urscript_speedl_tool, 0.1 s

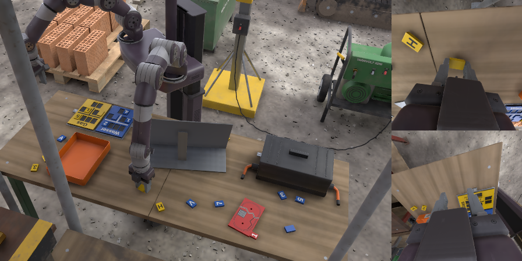R -680 1075 1391, 0 100 1, 36 -1 93, 50. L -160 1234 940, 0 100 1, -86 0 52, 37. Base. Camera 1270, 3 69 72, 100 -5 0

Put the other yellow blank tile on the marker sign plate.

speedl(in_tool([0.000, 0.000, 0.000, 0.00, 0.00, 0.00]), a=5) # right
rq_move(120) # right
speedl(in_tool([0.058, 0.162, -0.069, 0.01, 0.02, 0.23]), a=5) # left
rq_move(185) # left
set_base([0.000, 0.000, 0.00])
